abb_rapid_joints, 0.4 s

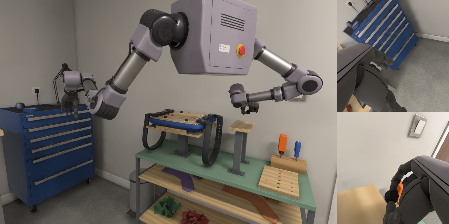R joints -58 37 139 -29 -106 147, 137 -504 1067, 26 -38 -89, -40 -88 26, 10, tips 15 27 109, 22 61 110, 5 44 69, -12 41 61, -27 38 56. L joints 24 24 90 24 -77 0, 592 424 1066, 0 0 -100, -100 0 0, 96, tips 15 12 123, 26 -105 124, 5 -106 125, -16 -106 122, -40 -102 103. Torso joints 613. Base. Camera -519 555 1263, 81 -55 -17, -56 -83 2
T_ROB_R: MoveAbsJ [-58.2,37.0,139.0,-29.3,-105.8,146.9], vmax, fine, tool0;
T_ROB_R: g_MoveTo 10.4;
T_ROB_R: Set_thumb [15.2,27.1,108.7];
T_ROB_R: Set_index [22.1,61.1,109.8];
T_ROB_R: Set_middle [5.0,43.8,68.7];
T_ROB_R: Set_ring [-11.5,41.2,60.8];
T_ROB_R: Set_little [-27.3,38.4,55.6];
T_ROB_L: MoveAbsJ [23.8,24.3,90.2,24.2,-77.0,0.1], vmax, fine, tool0;
T_ROB_L: g_MoveTo 96.0;
T_ROB_L: Set_thumb [15.0,12.0,123.1];
T_ROB_L: Set_index [25.9,-105.4,124.4];
T_ROB_L: Set_middle [5.0,-106.2,125.3];
T_ROB_L: Set_ring [-16.1,-106.4,121.7];
T_ROB_L: Set_little [-39.7,-102.0,103.2];
Set_torso [612.9];
Set_base [0.0,0.0,0.0];

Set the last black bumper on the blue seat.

T_ROB_R: MoveAbsJ [-55.2,45.3,135.2,-25.8,-92.1,142.1], vmax, fine, tool0;
T_ROB_R: g_MoveTo 0.0;
T_ROB_R: Set_thumb [16.3,29.9,107.3];
T_ROB_R: Set_index [22.2,58.3,108.8];
T_ROB_R: Set_middle [5.0,43.7,68.6];
T_ROB_R: Set_ring [-11.4,41.2,61.3];
T_ROB_R: Set_little [-27.0,38.4,55.5];
T_ROB_L: MoveAbsJ [23.8,24.2,90.1,24.2,-76.9,0.1], vmax, fine, tool0;
T_ROB_L: Set_thumb [15.0,11.9,123.1];
Set_base [0.0,0.1,0.0];
